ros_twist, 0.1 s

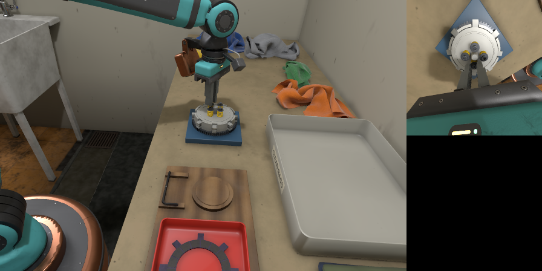R 693 18 95, 0 0 -100, -82 -58 0, 14. Camera 421 -573 460, 31 73 -61, 93 -37 4

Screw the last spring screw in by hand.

twist: {linear: {x: 0.000, y: 0.000, z: 0.000}, angular: {x: 0.00, y: 0.00, z: -1.69}}
gripper: {position: 0.000}
